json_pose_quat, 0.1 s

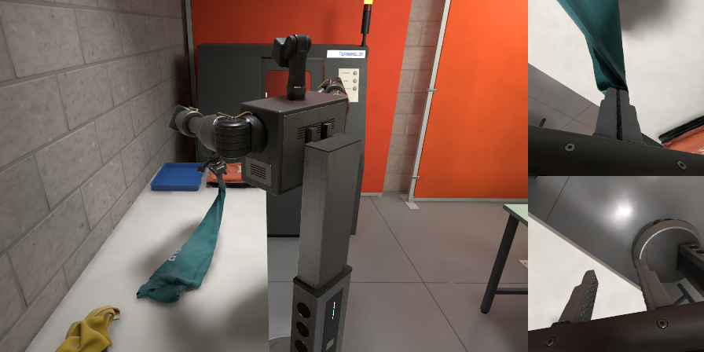R 376 -378 272, 0 0 -100, -99 -10 0, 46. L 554 -67 221, -1 -24 -97, 97 -24 5, 2. Base. Camera -708 911 934, 65 -65 -39, -71 -71 1
{"right": {"position": [0.376, -0.378, 0.272], "rotation": [0.000, -0.742, 0.670, 0.001], "gripper": 0.046}, "left": {"position": [0.554, -0.067, 0.221], "rotation": [0.091, 0.783, 0.610, -0.080], "gripper": 0.002}, "base": [0.000, 0.000, 0.000]}

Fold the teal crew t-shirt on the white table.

{"left": {"position": [0.557, -0.075, 0.212], "rotation": [0.097, 0.796, 0.593, -0.069], "gripper": 0.000}}
